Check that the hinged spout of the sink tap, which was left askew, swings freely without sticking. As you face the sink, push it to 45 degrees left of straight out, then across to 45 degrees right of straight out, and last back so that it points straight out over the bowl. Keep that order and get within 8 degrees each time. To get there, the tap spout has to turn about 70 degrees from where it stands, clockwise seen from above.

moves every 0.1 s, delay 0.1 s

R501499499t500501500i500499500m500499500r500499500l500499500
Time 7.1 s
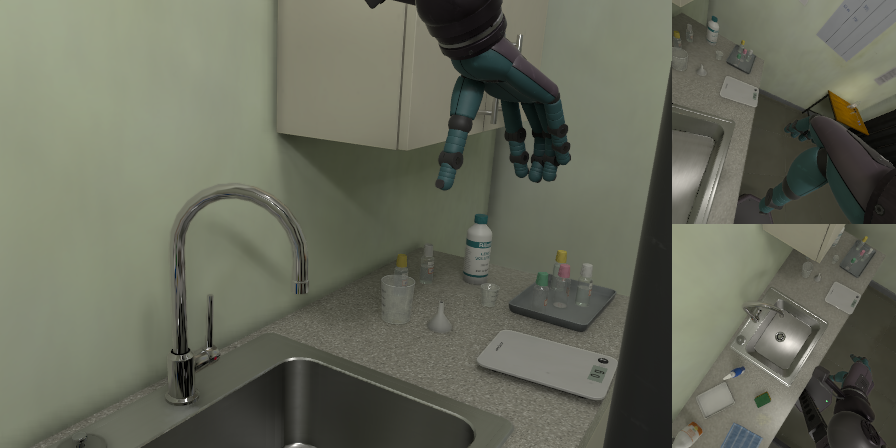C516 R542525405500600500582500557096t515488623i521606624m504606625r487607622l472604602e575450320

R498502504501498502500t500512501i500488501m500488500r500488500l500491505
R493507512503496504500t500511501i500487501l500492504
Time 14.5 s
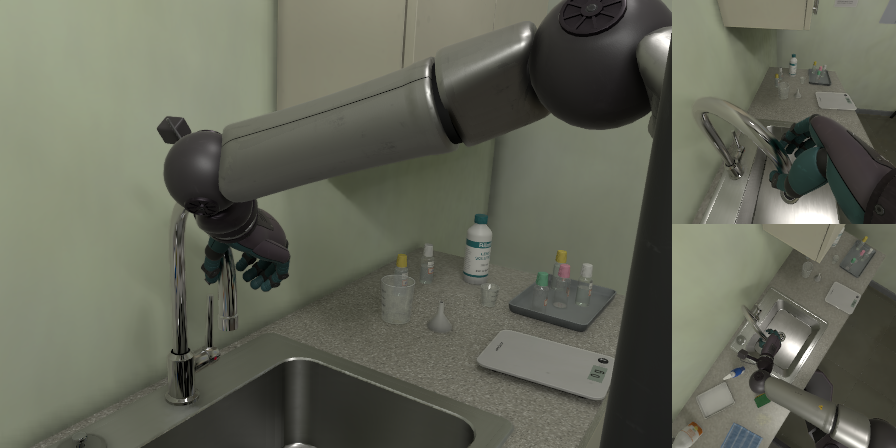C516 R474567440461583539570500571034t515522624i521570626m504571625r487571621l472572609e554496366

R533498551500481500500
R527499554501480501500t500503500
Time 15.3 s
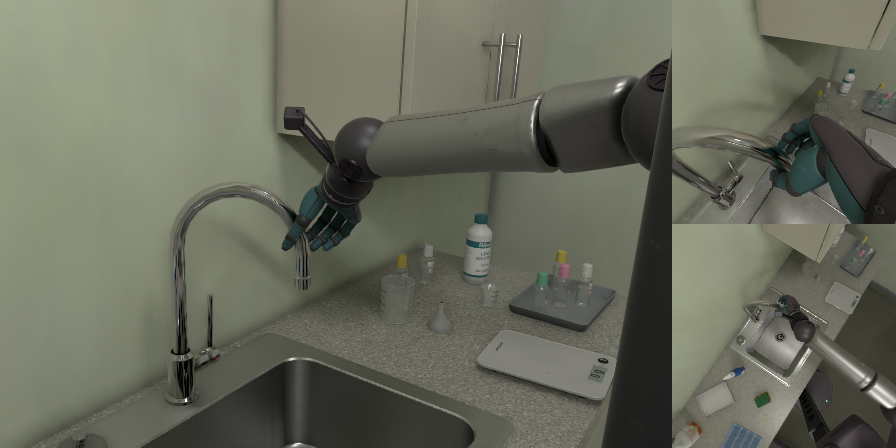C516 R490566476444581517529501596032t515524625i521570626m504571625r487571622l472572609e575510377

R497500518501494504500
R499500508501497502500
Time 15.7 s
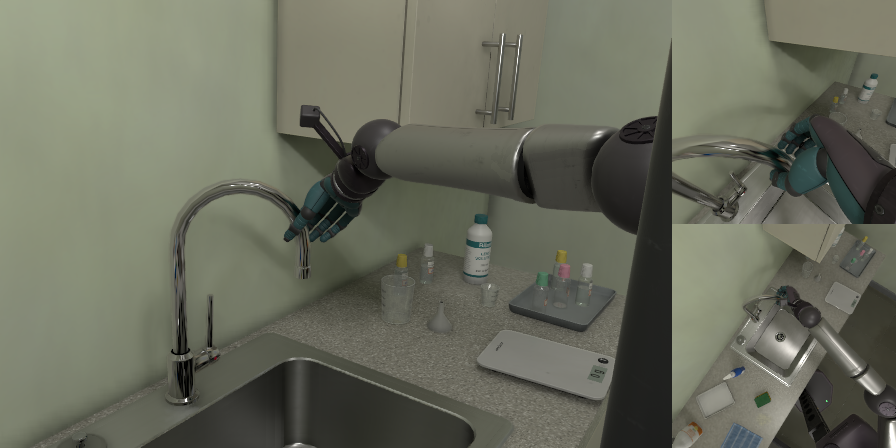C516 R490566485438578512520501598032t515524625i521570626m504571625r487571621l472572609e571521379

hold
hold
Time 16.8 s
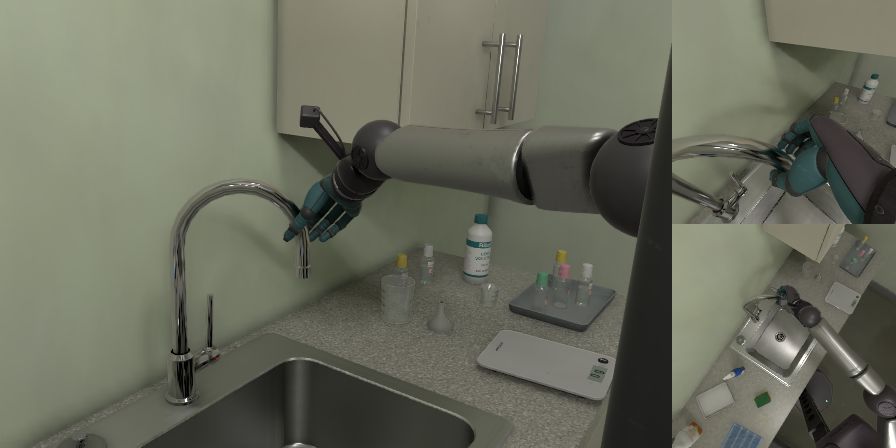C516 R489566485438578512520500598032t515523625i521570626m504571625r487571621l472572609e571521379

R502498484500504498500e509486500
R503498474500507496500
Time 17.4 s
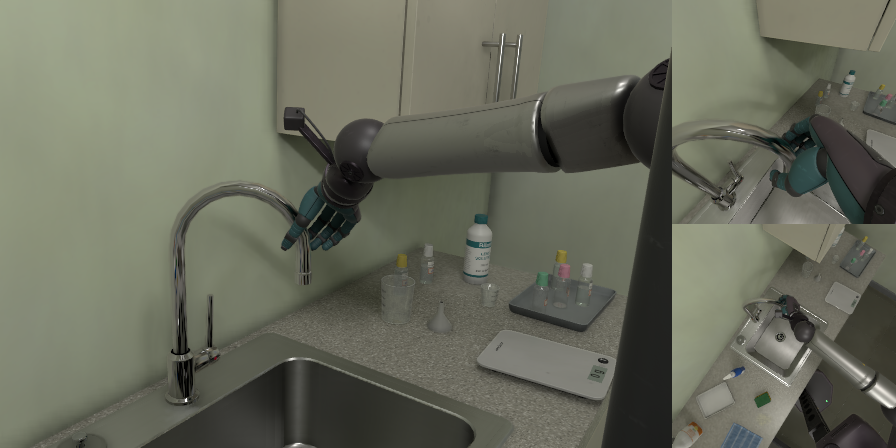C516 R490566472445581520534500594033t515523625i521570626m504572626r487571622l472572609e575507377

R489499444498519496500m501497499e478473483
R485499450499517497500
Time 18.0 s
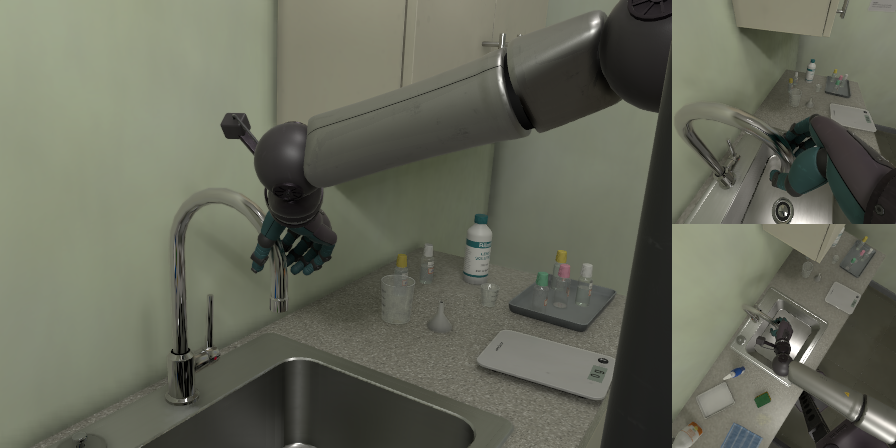C516 R483566449456584532558500581032t515523625i521570626m505571625r487571622l472572609e565493369

R497499494500502500500
Rm499498500
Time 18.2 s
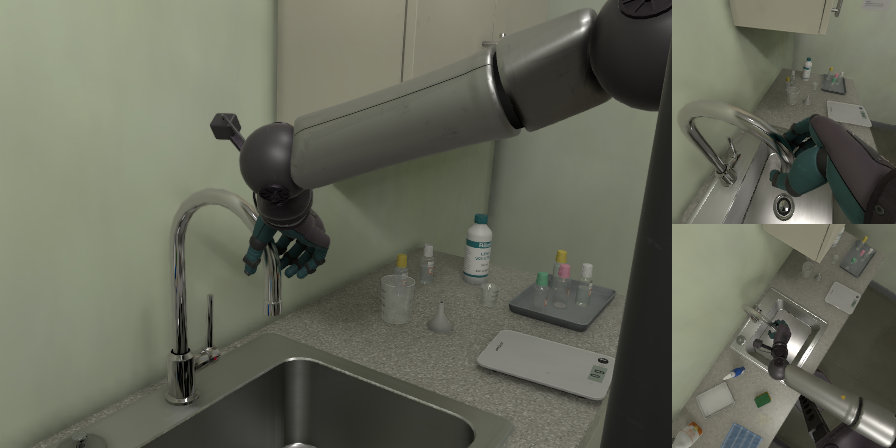C516 R482566447457584533560500580032t515523625i521570626m505570625r487571622l472572609e563493368

hold
hold
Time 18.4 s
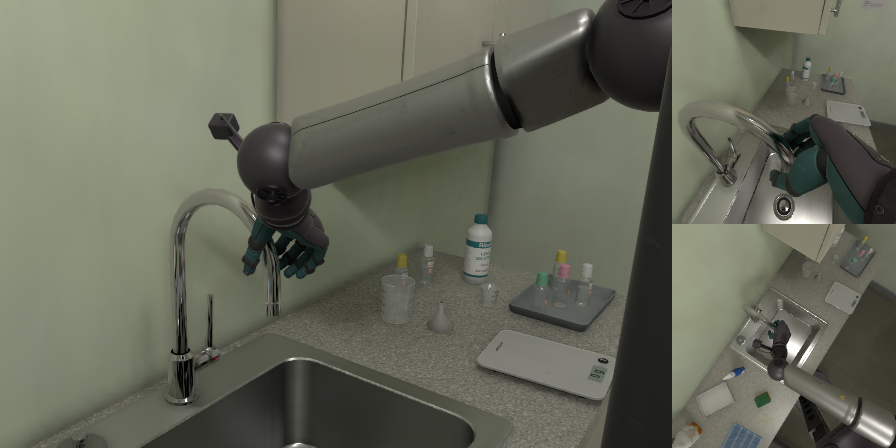C516 R482566447457584533561500579032t515523625i521570626m504570625r487571622l472572609e562493368

hold
hold
R501500499m500500499
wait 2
R504498498t500489500i500511500m501512500r500511500l500512500
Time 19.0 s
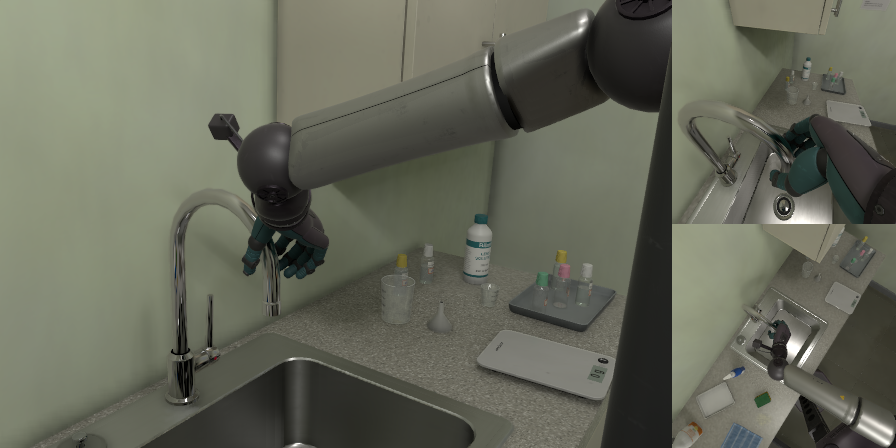C516 R482567447457584533561500579032t515523625i521570626m504570625r487571622l472572609e562493368

R508496497t500483500i500517500m501518501r501514500l501514500
R513492495m500516501r501514500l501512500
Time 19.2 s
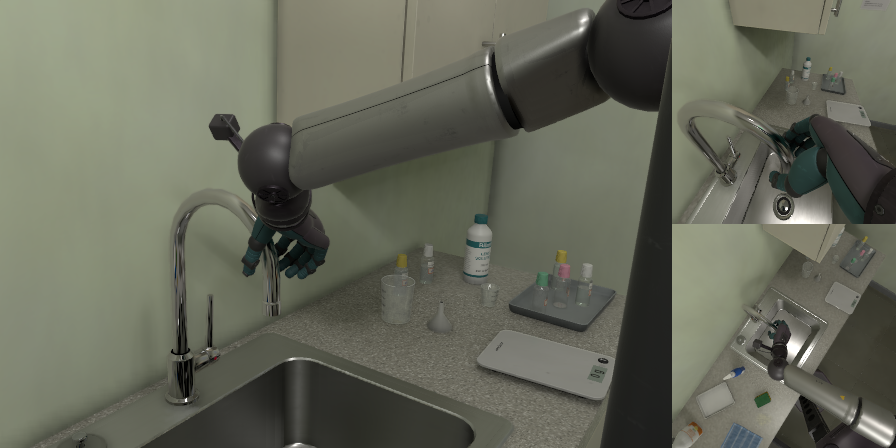C516 R482566447457584533561500579042t515519625i521575626m504575625r487576622l472579610e562493368

R516489492500499500500r500509500
R520486488r500504500
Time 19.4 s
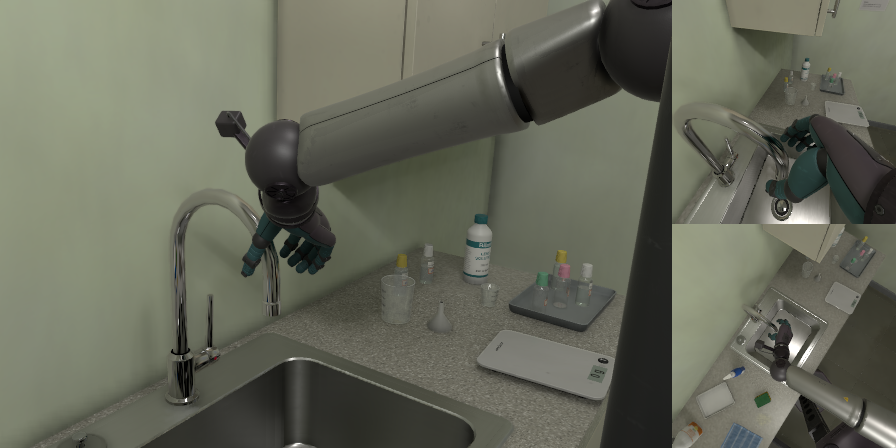C516 R484565446457584533561500579063t515508625i521586626m504586625r488585622l473587609e564491367

R524484484l500501500e522480494
R527481480l500502500e525477491
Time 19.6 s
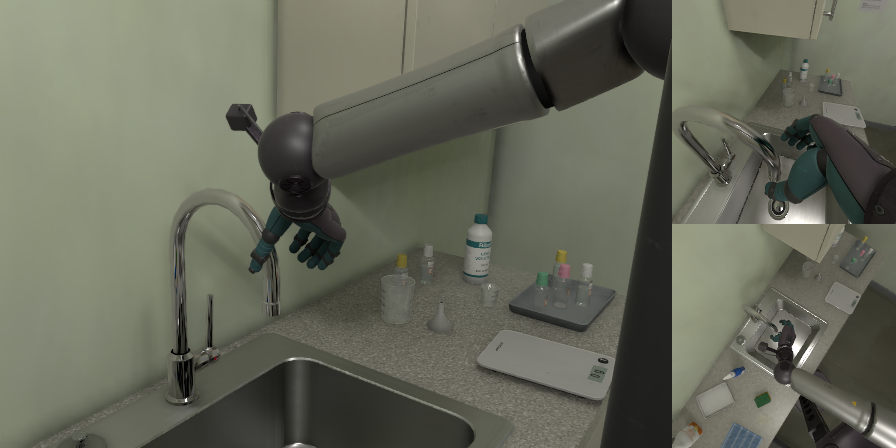C516 R488563444457584533560500580066t515506625i521587626m504587626r488588622l473587609e567488366

R531479478
R532477477l500502500
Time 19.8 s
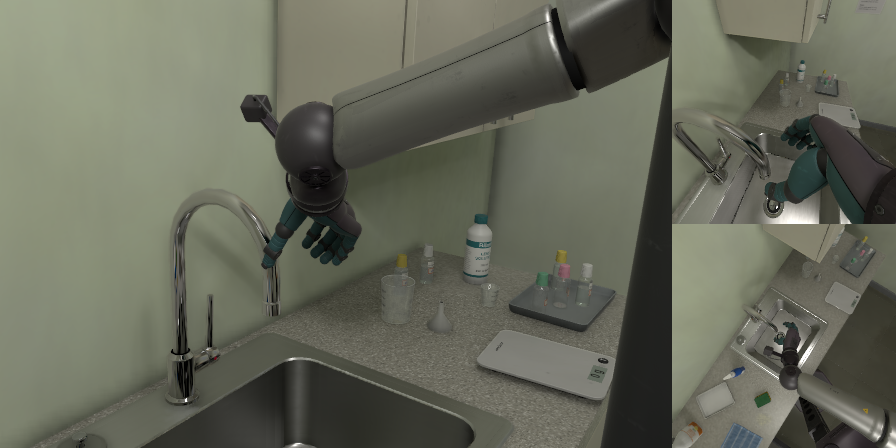C516 R493559440457584533560500580066t515506624i521587626m504587626r488588622l473589609e572483365

R532477477
R527480480
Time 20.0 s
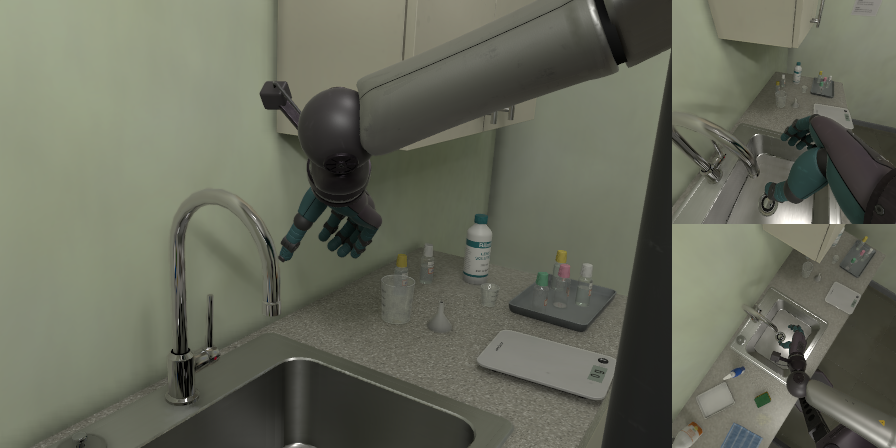C516 R498555436457584533560500580066t515506624i521587626m504587626r488588622l473589609e577478361

R521485485
R513492491
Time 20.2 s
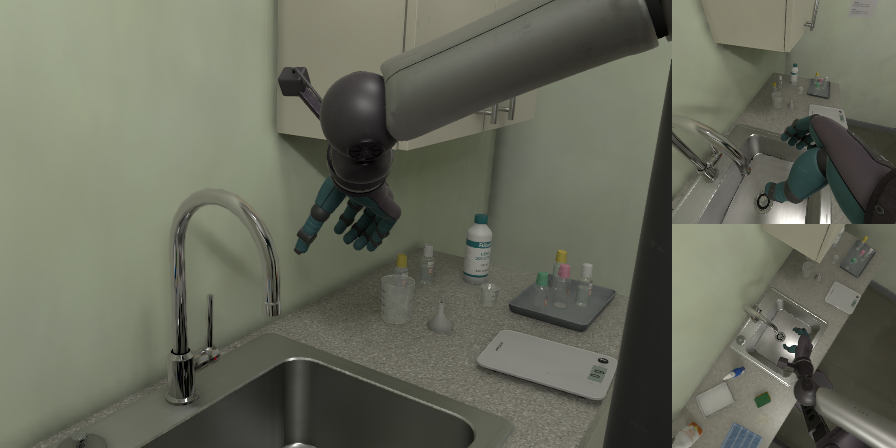C516 R503552433457584533560500580066t515506624i521587626m504587626r488588622l473588609e581473357

hold
hold
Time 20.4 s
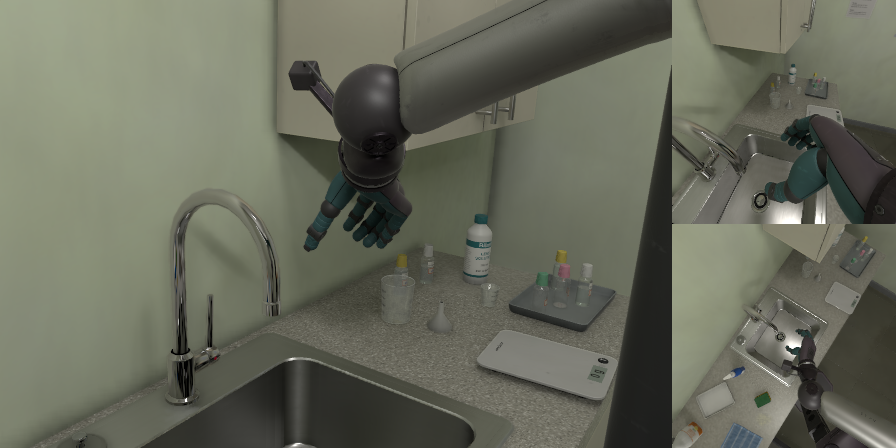C516 R505551431457584533560500580066t515506624i521587626m504587626r488588622l473588609e583470355

hold
hold
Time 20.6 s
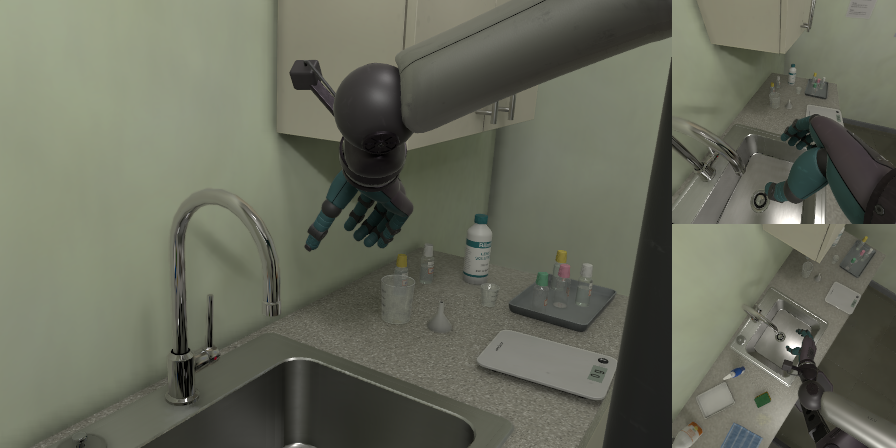C516 R505551431457584532560500580066t515506624i521587626m504587626r488588622l473588609e583470355

hold
hold
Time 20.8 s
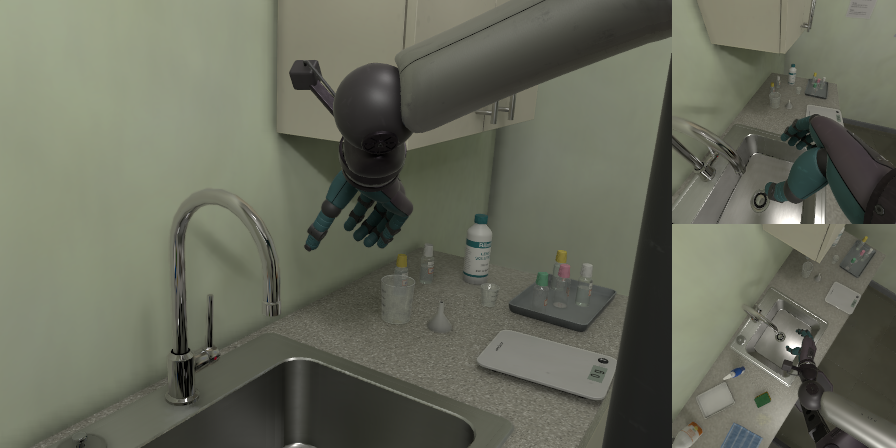C516 R505551431457584532560500580066t515506624i521587626m504587626r488588622l473588609e583470355

hold
hold
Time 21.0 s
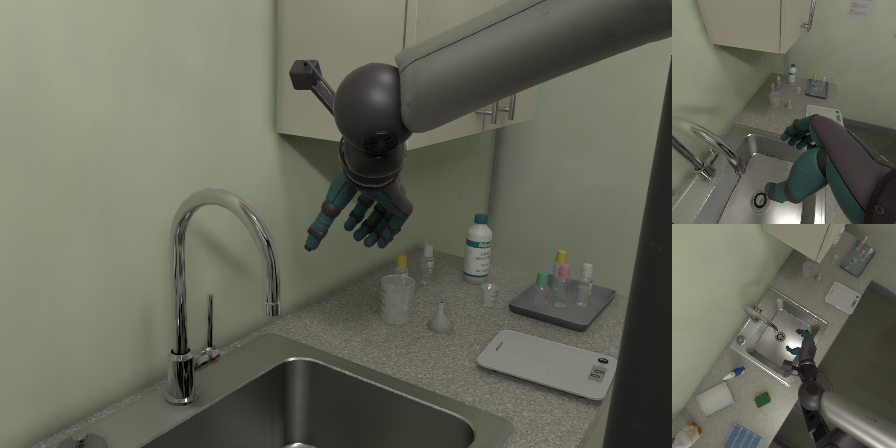C516 R505551431457584532560500580066t515506624i521587626m504587626r488588622l473588609e583470355

hold
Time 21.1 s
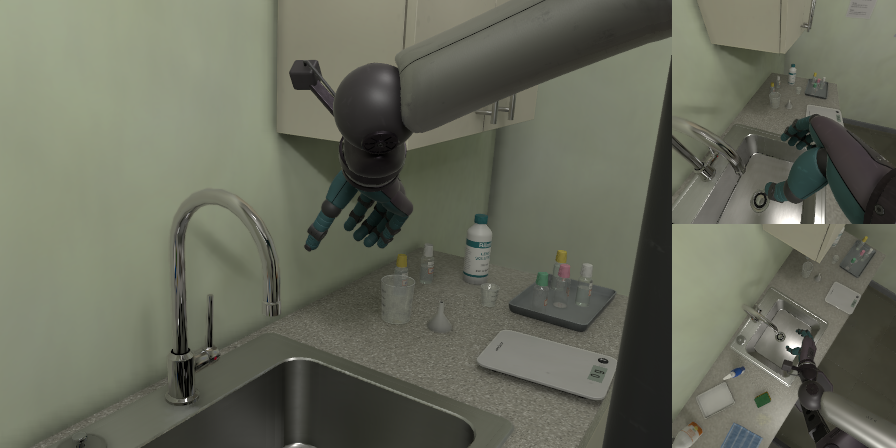C516 R505551431457584532560500580066t515506624i521587626m504587626r488588622l473588609e583470355

hold
hold
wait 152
done
